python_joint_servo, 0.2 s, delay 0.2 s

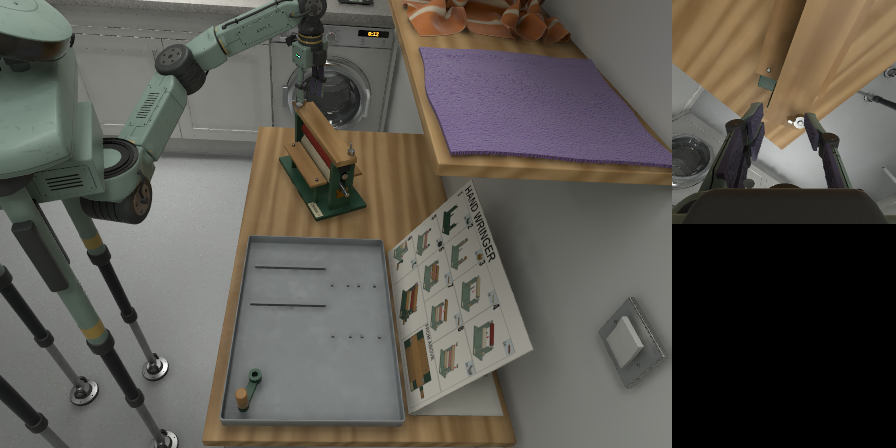R joints -62 109 73 64 -101 -113 56, 746 270 240, 0 0 -100, -90 -44 -1, 50. Torso joints 592. Base. Camera 371 -829 890, 29 64 -71, 93 -35 7
arm.servo_j([-1.078, 1.909, 1.280, 1.124, -1.767, -1.964, 0.984])
arm.gripper.move(0.050)
torso.move(0.592)
base.move(0.000, 0.000, 0.000)

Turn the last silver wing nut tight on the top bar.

arm.servo_j([-1.098, 1.892, 1.306, 1.071, -1.746, -1.949, 1.067])
